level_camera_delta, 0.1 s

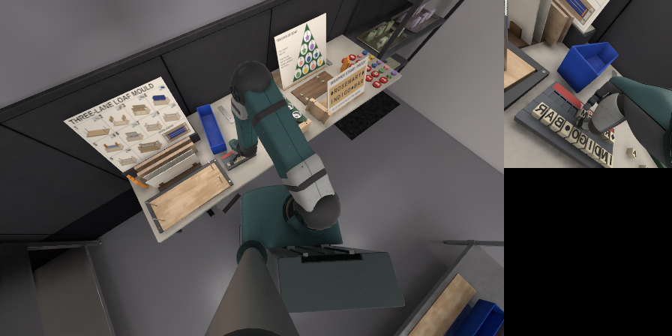R -93 853 439, -2 100 0, -53 -1 85, 11, tips 15 29 124, 16 64 125, 7 45 63. Base. Head -3 68. Camera 893, 0 93 37, 100 0 0

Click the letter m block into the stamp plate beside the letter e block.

R500500500500500500505t500496500i500504500m500499507
